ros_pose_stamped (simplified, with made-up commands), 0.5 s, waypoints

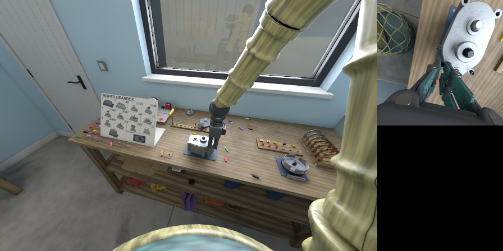R 585 -199 116, 1 0 -100, 93 -37 1, 9. Base. Camera 135 -11 619, 78 -10 -62, -13 -99 0
pose: {position: {x: 0.5852, y: -0.1992, z: 0.1161}, orientation: {x: 0.827, y: 0.563, z: 0.006, w: 0.002}}
gripper: {position: 0.0088}
base: {forward: 0.0000, left: 0.0000, turn_left: 0.000}

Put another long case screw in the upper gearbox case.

pose: {position: {x: 0.5864, y: -0.1989, z: 0.1231}, orientation: {x: 0.827, y: 0.563, z: 0.006, w: 0.002}}
gripper: {position: 0.0258}
base: {forward: 0.0002, left: 0.0000, turn_left: 0.000}
